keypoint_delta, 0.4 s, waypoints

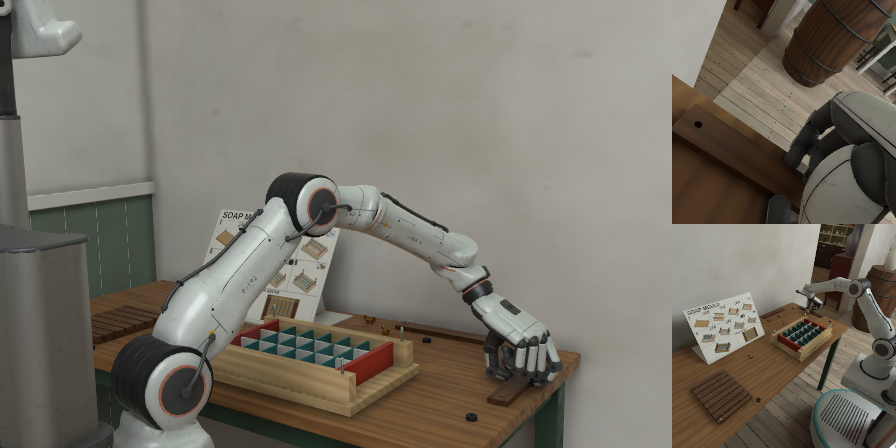R 358 562 1392, 2 100 -1, 82 -2 -57, 18, tips 24 39 153, 25 95 155, 9 62 100, -14 57 89, -30 57 80. Base. Camera 558, 0 16 99, 100 2 0

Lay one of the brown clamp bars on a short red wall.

R501474500512499491488500508t501510498i501491498m500500493r500501493l500502495 B500500500
